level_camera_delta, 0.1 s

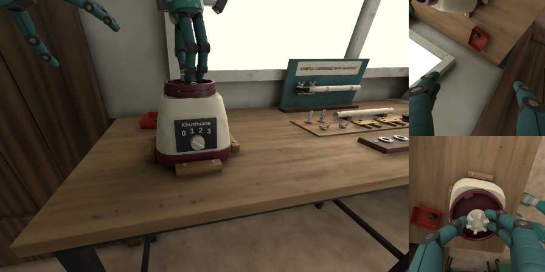R -30 30 348, 6 100 -2, 42 -4 -91, 27, tips 0 -23 145, 12 21 145, -12 22 146. L -257 -30 384, 16 67 73, -82 50 -29, 126, tips 0 75 145, 12 -74 147, -12 -74 146. Base. Head 4 27. Camera 206, 0 45 89, 100 0 0

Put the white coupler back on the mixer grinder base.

R500501500500555500485t500523491i500481493m500482493 L500500500t500499500i500500500m500500500 B500500500 E501499
